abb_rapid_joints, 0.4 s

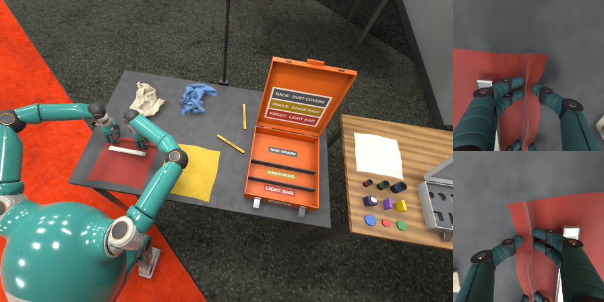R joints 120 49 -77 86 96 -90 -118, 566 -77 17, -1 0 -100, -100 -2 1, 15, tips 0 -17 145, 12 15 146, -12 16 146. L joints 141 50 -110 88 -64 69 58, 565 84 17, 0 -1 -100, 100 1 0, 12, tips 0 14 145, 12 -15 146, -12 -15 146. Torso joints 316. Base. Camera 38 -569 1124, 46 5 -89, 19 -98 5
T_ROB_R: MoveAbsJ [120.3,49.5,-76.6,86.2,95.8,-90.1,-117.5], vmax, fine, tool0;
T_ROB_R: g_MoveTo 15.0;
T_ROB_R: Set_thumb [0.0,-16.8,144.6];
T_ROB_R: Set_index [11.5,14.9,146.2];
T_ROB_R: Set_middle [-11.5,15.5,146.1];
T_ROB_L: MoveAbsJ [141.3,50.2,-109.9,87.8,-64.0,69.4,58.2], vmax, fine, tool0;
T_ROB_L: g_MoveTo 11.5;
T_ROB_L: Set_thumb [0.0,13.7,145.1];
T_ROB_L: Set_index [11.5,-15.2,146.0];
T_ROB_L: Set_middle [-11.5,-14.6,146.3];
Set_torso [315.7];
Set_base [0.0,0.0,0.0];

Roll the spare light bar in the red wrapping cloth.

T_ROB_R: MoveAbsJ [120.0,49.6,-76.6,86.7,95.8,-90.0,-117.2], vmax, fine, tool0;
T_ROB_R: g_MoveTo 3.9;
T_ROB_R: Set_thumb [0.0,-10.9,145.2];
T_ROB_R: Set_index [11.5,7.6,146.7];
T_ROB_R: Set_middle [-11.5,10.5,147.1];
T_ROB_L: MoveAbsJ [141.2,50.3,-110.0,88.3,-64.2,69.1,58.5], vmax, fine, tool0;
T_ROB_L: g_MoveTo 0.1;
T_ROB_L: Set_thumb [0.0,7.1,146.0];
T_ROB_L: Set_index [11.5,-10.1,146.0];
T_ROB_L: Set_middle [-11.5,-8.4,147.2];
Set_base [0.1,0.2,0.0];
